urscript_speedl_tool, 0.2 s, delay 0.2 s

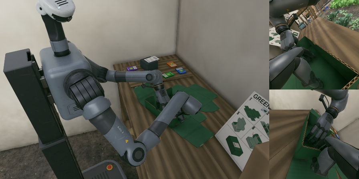R 207 764 771, 8 99 6, -25 -4 97, 0, tips 17 36 107, 24 51 108, 6 45 64, -14 42 57. L 123 775 866, 2 100 0, -41 1 91, 78, tips 16 -1 124, 28 -96 125, 6 -96 124, -17 -97 121. Base. Camera 1613, -4 57 82, 100 6 0

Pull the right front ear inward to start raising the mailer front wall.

speedl(in_tool([0.018, -0.081, -0.006, 0.02, -0.03, 0.15]), a=5) # right
rq_move(254) # right
set_thumb([0.000, 0.000, 0.000]) # right
set_index([0.000, 0.000, 0.000]) # right
set_middle([0.000, 0.000, 0.000]) # right
set_ring([0.000, 0.000, 0.000]) # right
speedl(in_tool([0.016, -0.071, 0.002, -0.02, 0.00, 0.15]), a=5) # left
rq_move(32) # left
set_thumb([0.005, 0.004, -0.002]) # left
set_index([0.000, 0.000, 0.000]) # left
set_middle([0.000, 0.000, 0.000]) # left
set_ring([0.000, 0.000, 0.000]) # left
set_base([0.013, 0.000, 0.12])
